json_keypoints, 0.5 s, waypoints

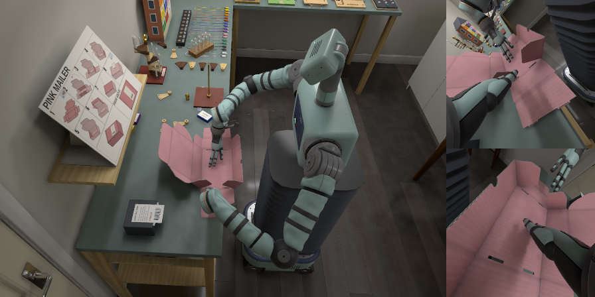R 393 -88 868, -8 -29 -95, 28 91 -30, 25, tips 47 87 62, 23 121 81, 3 129 85. L 403 235 901, -3 13 -99, -22 97 13, 26, tips 47 -87 63, 22 -120 81, 5 -130 84. Base. Camera 367 849 2042, 0 -63 -78, -100 -3 2
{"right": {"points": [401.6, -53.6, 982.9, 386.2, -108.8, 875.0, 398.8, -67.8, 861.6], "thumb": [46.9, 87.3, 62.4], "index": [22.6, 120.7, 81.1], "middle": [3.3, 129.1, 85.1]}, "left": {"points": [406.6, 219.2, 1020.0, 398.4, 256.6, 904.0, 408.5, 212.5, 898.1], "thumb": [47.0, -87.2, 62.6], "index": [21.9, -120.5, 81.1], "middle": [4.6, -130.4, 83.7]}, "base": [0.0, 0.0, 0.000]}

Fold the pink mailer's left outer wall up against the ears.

{"right": {"points": [405.9, -53.1, 970.1, 395.6, -108.1, 862.9, 400.5, -80.6, 852.5], "thumb": [47.0, 87.4, 62.5], "index": [22.9, 120.0, 81.8], "middle": [8.8, 110.2, 100.9]}, "left": {"points": [306.5, 278.8, 997.6, 300.0, 297.0, 877.0, 318.4, 255.5, 878.3], "thumb": [47.1, -87.2, 62.7], "index": [21.8, -120.3, 81.9], "middle": [3.6, -129.3, 85.6]}, "base": [0.0, -0.1, 0.000]}
